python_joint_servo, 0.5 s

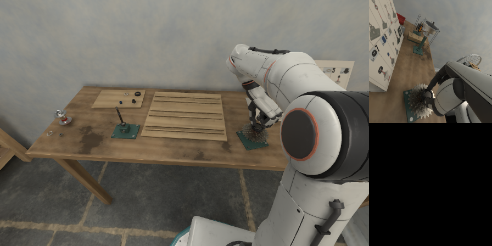R joints -13 14 95 -69 112 89, 555 -17 105, 1 -2 -100, -29 -96 1, 9, tips 16 46 175, 24 89 177, 10 64 89, -14 61 80, -31 59 73. Torso joints 357. Base. Camera 19 177 604, 67 17 -73, 25 -97 0
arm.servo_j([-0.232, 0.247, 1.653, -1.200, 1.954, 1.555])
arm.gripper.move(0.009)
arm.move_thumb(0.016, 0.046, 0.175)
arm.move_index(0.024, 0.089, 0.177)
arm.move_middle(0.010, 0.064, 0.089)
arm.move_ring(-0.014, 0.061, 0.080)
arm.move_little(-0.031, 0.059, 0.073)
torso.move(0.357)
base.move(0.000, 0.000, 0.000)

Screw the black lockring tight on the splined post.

arm.servo_j([-0.230, 0.250, 1.648, -1.198, 1.961, 1.554])
arm.gripper.move(0.052)
arm.move_thumb(0.022, 0.015, 0.176)
arm.move_index(0.021, 0.116, 0.178)
arm.move_middle(0.009, 0.060, 0.103)
arm.move_ring(-0.014, 0.057, 0.092)
arm.move_little(-0.030, 0.056, 0.084)
